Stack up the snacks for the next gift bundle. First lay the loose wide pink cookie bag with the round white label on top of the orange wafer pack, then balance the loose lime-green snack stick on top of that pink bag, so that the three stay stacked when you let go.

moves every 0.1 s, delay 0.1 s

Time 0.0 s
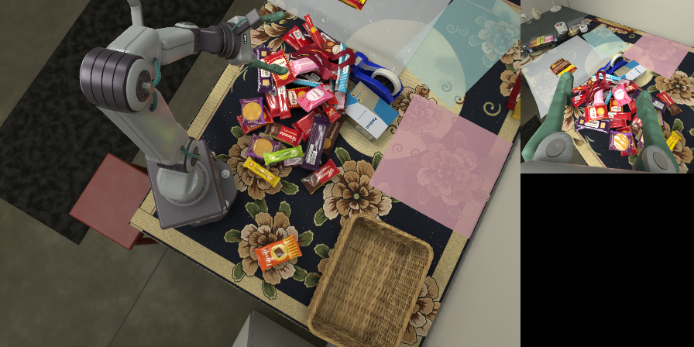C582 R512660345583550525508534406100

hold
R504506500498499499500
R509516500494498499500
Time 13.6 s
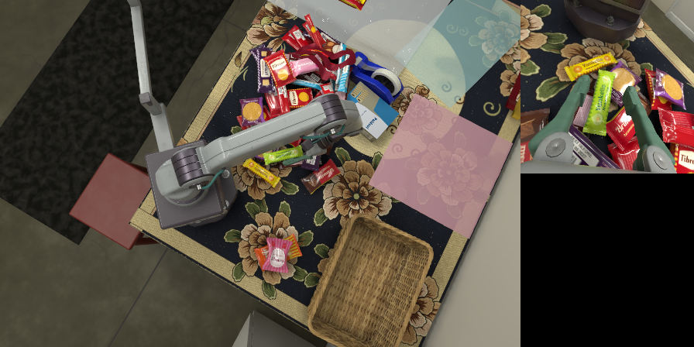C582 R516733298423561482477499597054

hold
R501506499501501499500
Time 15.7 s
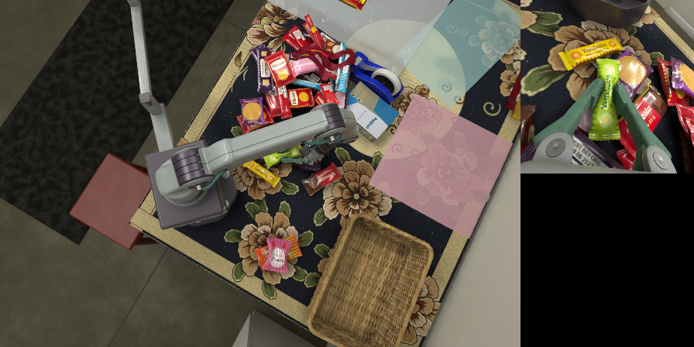C582 R516744298423562484478497597014

R500493500
R500489500
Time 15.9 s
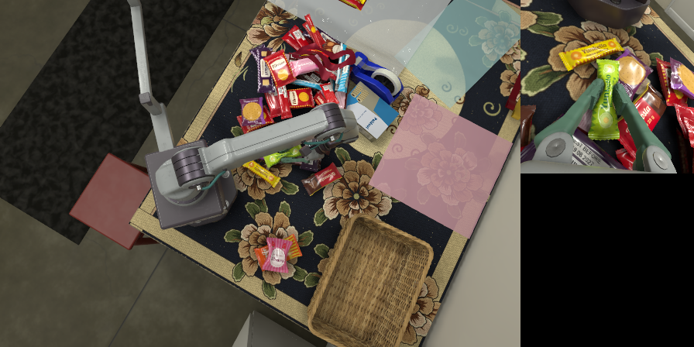C582 R516742298423562485477496597014

R500485500
R500481500
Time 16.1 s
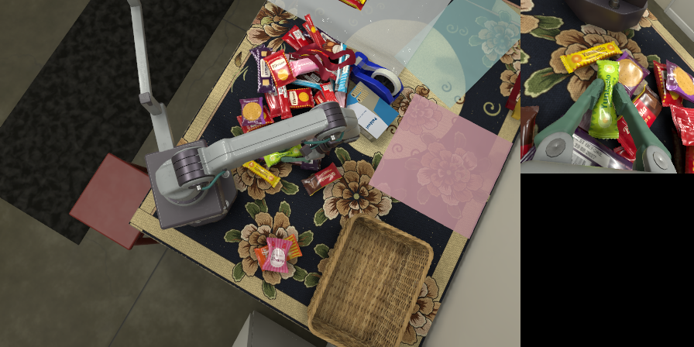C582 R516739298423562485478496597014

R499478500
R499480500
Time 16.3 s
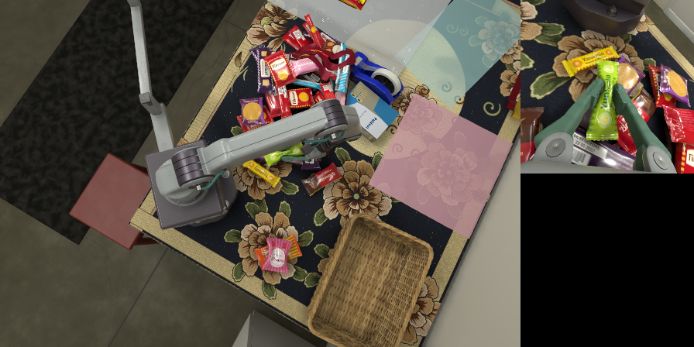C582 R516734298423562485478496597014

R500484500
R500491500500500501500
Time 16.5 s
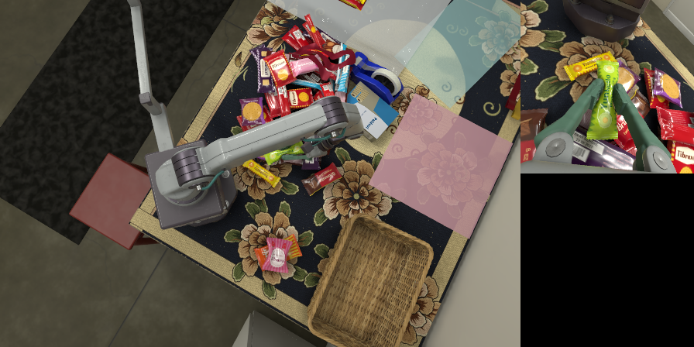C582 R516731298423562485478496597014

hold
hold
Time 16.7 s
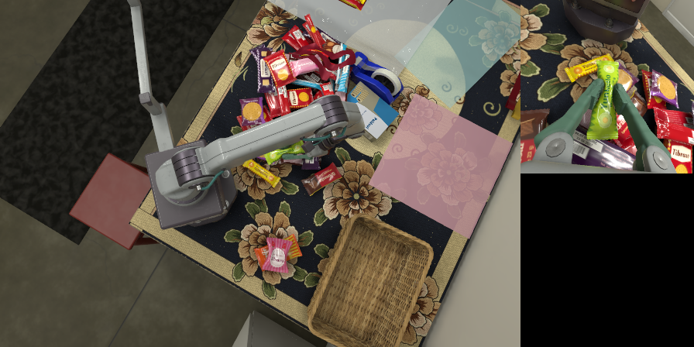C582 R516730298423562485478496597014

hold
hold
hold
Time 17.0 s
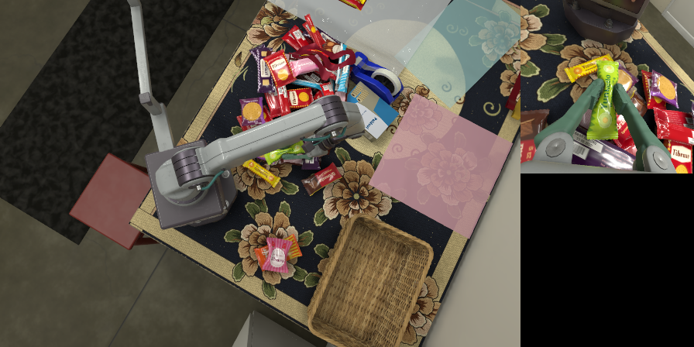C582 R516730298423562485478496597014

hold
hold
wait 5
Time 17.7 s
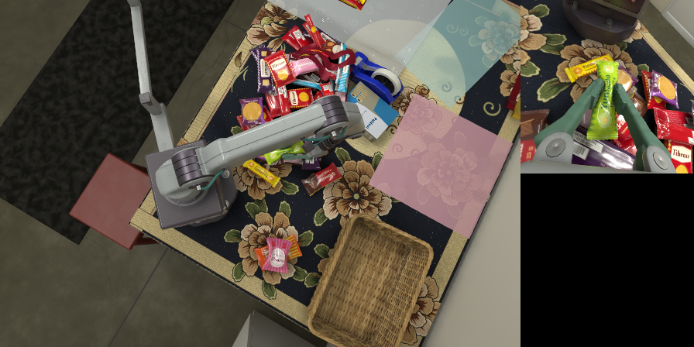C582 R516730298423562485478496597014

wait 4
R498497490500496500500
R497494480499492499500
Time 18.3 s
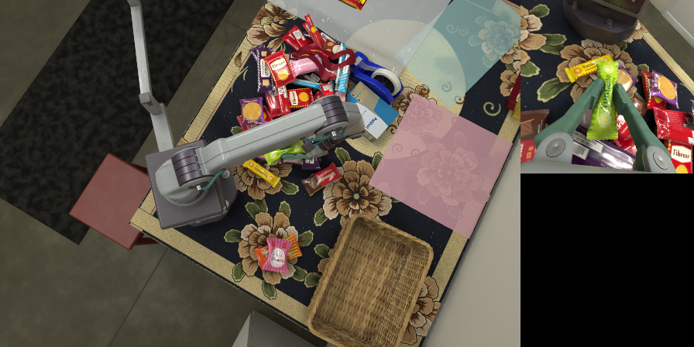C582 R516730297423562484477496597014

R495492470499487499500
R494492463499484500500
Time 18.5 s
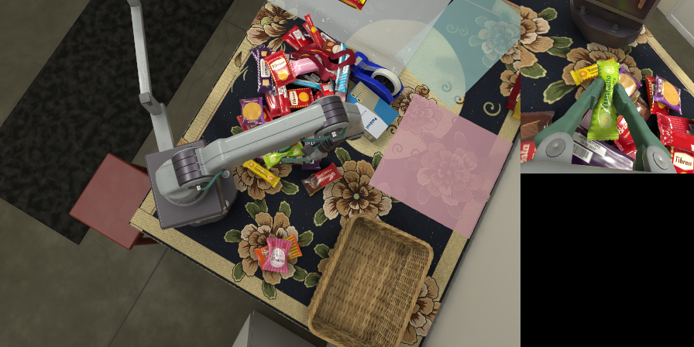C582 R515729292425562478470497595014

R494493460500482500500
R495494459500482500500
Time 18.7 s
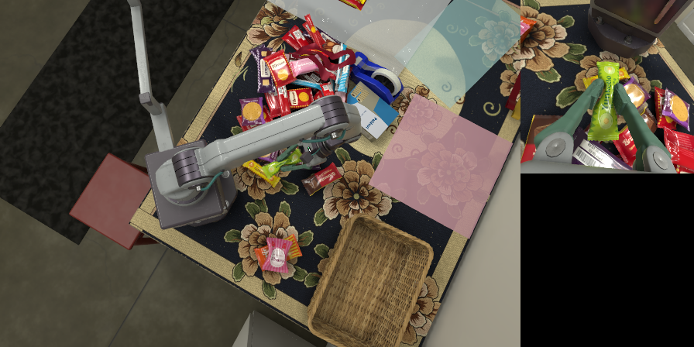C582 R514727283428562469458497591014

R496496458499482501500
R497497459498481501500
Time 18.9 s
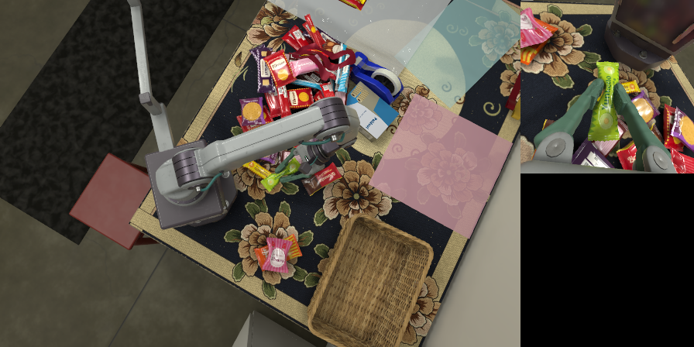C582 R513726274433562460446497584014

R497498460498481500500
R498498461498481499500
